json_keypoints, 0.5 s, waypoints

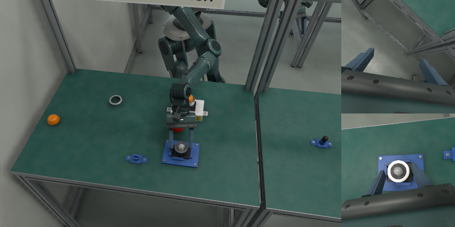R 522 -568 62, 45 -37 -81, -63 -78 1, 62. L 448 237 150, 49 -18 -85, -35 -94 0, 110. Base. Camera 928 -959 943, -48 40 -78, 65 76 -1
{"right": {"points": [468.4, -523.5, 159.6, 548.0, -535.7, 61.6, 496.4, -599.8, 62.2]}, "left": {"points": [390.0, 259.1, 252.0, 426.0, 176.1, 149.8, 470.9, 298.1, 149.2]}, "base": [0.0, 0.0, 0.000]}

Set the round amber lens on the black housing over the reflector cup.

{"right": {"points": [439.7, -539.6, 195.1, 518.7, -555.8, 97.2, 464.0, -617.2, 97.8]}}
